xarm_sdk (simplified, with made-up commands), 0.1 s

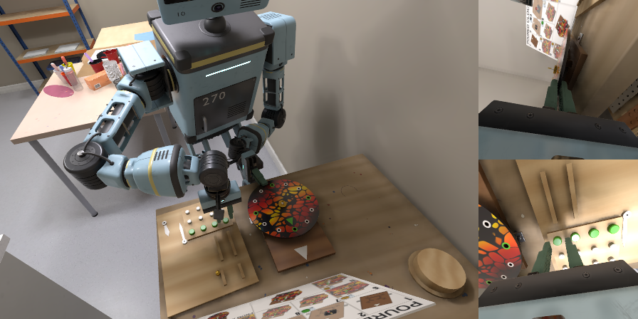R 459 -224 43, 1 0 -100, -22 -98 -1, 28. L 413 -47 34, 100 -8 0, 0 -1 -100, 6. Base. Camera 873 -361 685, -65 33 -69, 51 85 -8
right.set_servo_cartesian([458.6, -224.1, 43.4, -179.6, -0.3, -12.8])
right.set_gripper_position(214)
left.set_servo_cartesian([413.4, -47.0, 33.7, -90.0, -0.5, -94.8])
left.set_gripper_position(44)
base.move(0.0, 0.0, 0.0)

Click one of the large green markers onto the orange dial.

right.set_servo_cartesian([460.0, -222.4, 32.4, -179.6, -0.3, -12.8])
left.set_servo_cartesian([413.3, -47.0, 32.8, -90.2, -0.8, -94.8])
left.set_gripper_position(0)
base.move(-0.1, 0.0, 0.0)
